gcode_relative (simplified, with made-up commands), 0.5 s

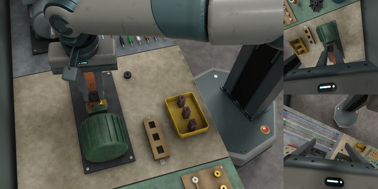R 323 -301 399, 0 0 -100, 0 100 0, 128. L 713 18 192, 0 0 -100, 90 -43 0, 25. Camera 809 380 763, -29 -45 -85, -85 52 2

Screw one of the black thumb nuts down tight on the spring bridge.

T2 G91 G1 X0.1 Y-0.2 Z0.0 A0.4 B0.5 C-57.5 S0.0
